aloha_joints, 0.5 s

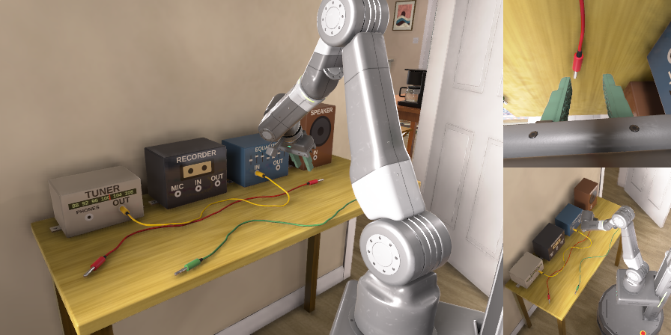R joints 35 31 96 -42 51 101, 374 -418 72, -18 -51 -84, 94 -33 0, 35. Torso joints 290. Camera 75 656 446, 38 -86 -33, -91 -41 1
[0.607, 0.545, 1.676, -0.730, 0.894, 1.768, 0.32, 0.290]

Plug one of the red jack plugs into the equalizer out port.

[0.634, 0.572, 1.685, -0.748, 0.899, 1.843, 0.32, 0.290]
